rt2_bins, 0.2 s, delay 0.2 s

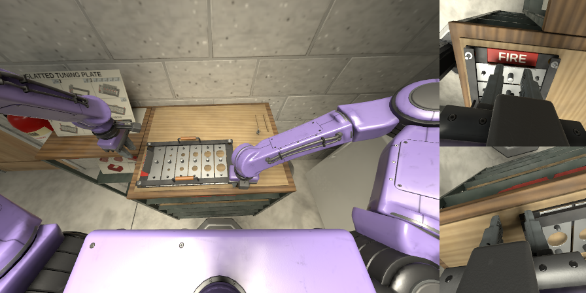R 302 -81 62, 1 -1 -100, 4 100 -1, 35. L 409 353 131, 0 0 -100, 100 -4 0, 28. Base. Head 0 58. Camera 119 -1 629, 53 0 -85, 0 -100 0

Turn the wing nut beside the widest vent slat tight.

0 147 127 128 129 127 145 157 128 128 128 128 128 128 178 128 128 128 128 128
